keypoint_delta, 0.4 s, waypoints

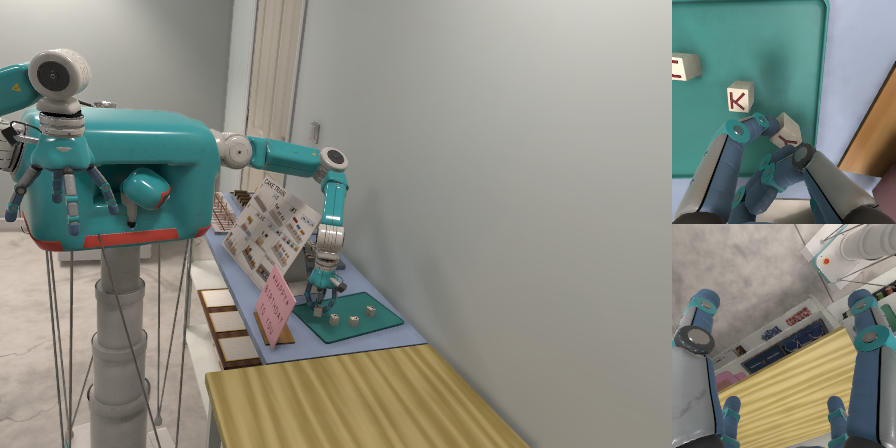R -388 317 763, 0 100 0, 81 0 58, 126, tips 0 -73 123, 72 0 123, 0 72 123, -72 0 123. L 60 707 1266, 0 100 0, -20 0 -98, 0, tips 0 -24 80, 15 0 124, 0 5 97, -16 0 124. Base. Camera 759, 5 34 94, 99 -15 0

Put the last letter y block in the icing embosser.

R500500500 L514470534506500499495500500t500500505i485500492m500507488r513500493 B500500500
